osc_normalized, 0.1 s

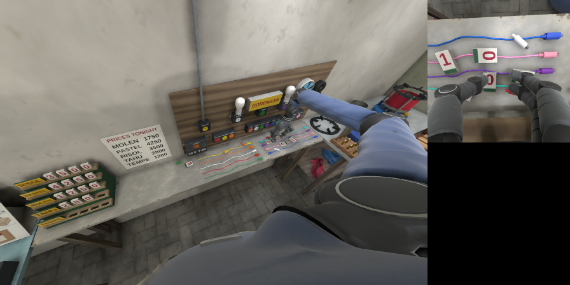R 675 -791 57, 0 0 -100, 9 100 0, 42, tips 0 -33 177, 15 31 178, -15 32 178. Base. Head -21 49. Camera 128 -40 884, 61 -23 -76, -36 -93 -1

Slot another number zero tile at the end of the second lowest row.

[-0.001, -0.003, -0.001, 0.000, 0.000, 0.000, 0.45, 0.000, 0.000, 0.000, 0.000, 0.000, 0.000, 0.000, 0.000, 0.000, 0.001, -0.038, 0.000, 0.000, 0.000]
